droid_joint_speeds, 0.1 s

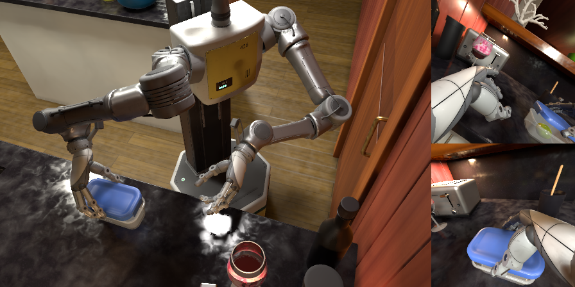R joints 116 42 105 121 -68 -98 -73, 364 -577 101, 52 36 -78, 60 -80 3, 92, tips 10 -2 134, 25 106 136, 6 106 136, -10 106 131. L joints 68 9 -71 103 8 -38 133, 482 -360 101, -27 -91 -32, -94 32 -12, 62, tips 15 -29 134, 28 -144 117, 6 -72 135, -11 -113 131. Torso joints 616. Camera 960 -586 901, -56 33 -76, 55 84 -4

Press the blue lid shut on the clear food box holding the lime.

[0.00, 0.00, -0.01, 0.00, 0.00, 0.00, 0.00, 0.26, 0.000, 0.000, 0.000, 0.000, 0.000, 0.000, 0.000, 0.000, 0.000, 0.000, 0.000, 0.000, 0.56, -0.27, -0.35, -0.63, 0.65, 0.60, -0.23, 0.40, 0.000, 0.000, 0.000, 0.000, 0.000, 0.000, 0.000, 0.000, 0.000, 0.000, 0.000, 0.000, -0.002]
